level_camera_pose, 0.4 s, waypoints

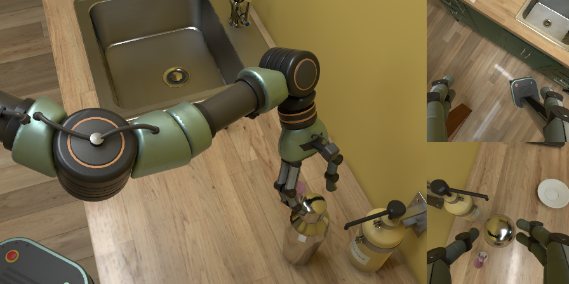R 174 728 406, 26 87 -42, -83 -2 -55, 56, tips 0 -38 145, 12 36 147, -12 35 147. L -826 440 911, 15 95 28, 77 7 -64, 126, tips 0 75 145, 12 -74 147, -12 -74 147. Camera 966, 0 81 58, 100 0 0
R544682351526587458417498445056t500500500i500500500m500500500 L293610478515595528577507436126t500500500i500500500m500500500

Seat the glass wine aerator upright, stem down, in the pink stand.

R536675367534587466432498427087t500485501i500516500m500516500
